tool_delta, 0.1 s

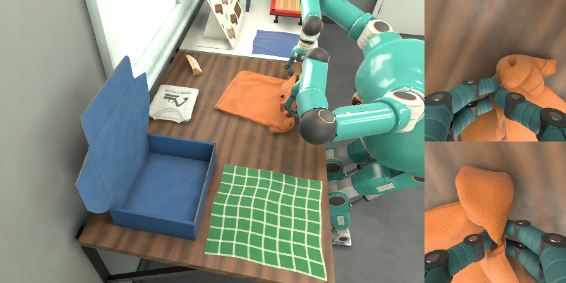R 358 769 1125, -9 100 2, 82 8 -57, 0, tips 0 -7 142, 12 8 145, -12 9 145. L 312 762 885, -11 99 2, -97 -10 -21, 0, tips 0 5 142, 12 -5 144, -12 -7 144. Base. Camera 825, 1 72 70, 100 -1 0

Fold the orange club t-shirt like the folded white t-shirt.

R491483487507498500500t500525484i500479489m500479489 L491519483493496500500t500476484i500518490m500520489 B500500500
